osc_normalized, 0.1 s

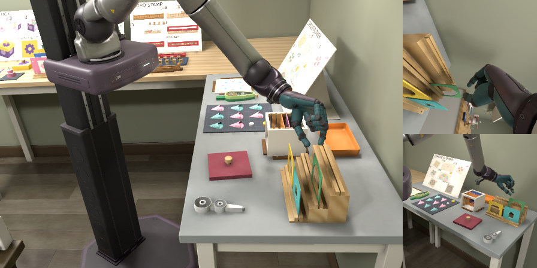R 717 72 176, 47 -60 -65, 86 49 16, 7, tips 15 31 124, 15 62 126, 7 43 74, -10 40 66, -21 39 60. Base. Camera 981 -693 669, -54 67 -50, 81 59 -8

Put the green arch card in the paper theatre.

[0.026, -0.036, -0.048, 0.000, 0.000, 0.000, 0.86, 0.000, 0.000, 0.000, 0.000, 0.000, 0.000, 0.000, 0.000, 0.000, 0.000, 0.000, 0.000, 0.000, 0.000, 0.000, 0.000, 0.000, 0.000]
